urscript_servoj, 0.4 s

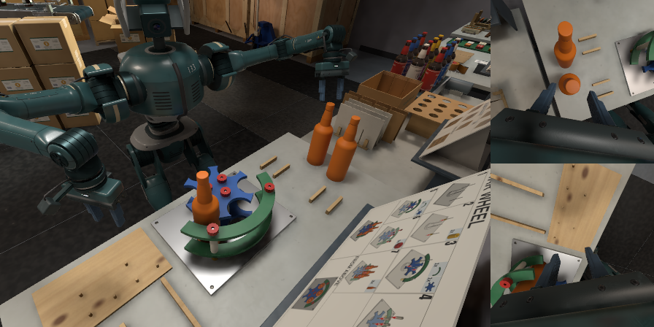R joints 129 65 -123 102 -74 90 85, 432 -361 214, -1 0 -100, -80 -60 1, 48. L joints 121 84 -96 96 -79 93 -10, 436 457 294, 34 -16 -93, -41 -91 0, 60. Torso joints 368. Base. Camera 919 -362 724, -57 49 -65, 63 78 3
servoj([2.2485, 1.1402, -2.1454, 1.7804, -1.2959, 1.5776, 1.4867]) # right
rq_move(144) # right
servoj([2.1175, 1.4635, -1.6795, 1.6828, -1.3866, 1.6175, -0.1693]) # left
rq_move(116) # left
set_torso([0.368])
set_base([0.000, 0.000, 0.0000])

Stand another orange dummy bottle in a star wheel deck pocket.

servoj([2.0299, 1.4645, -1.7159, 1.7093, -1.4119, 1.4918, -0.1637]) # left
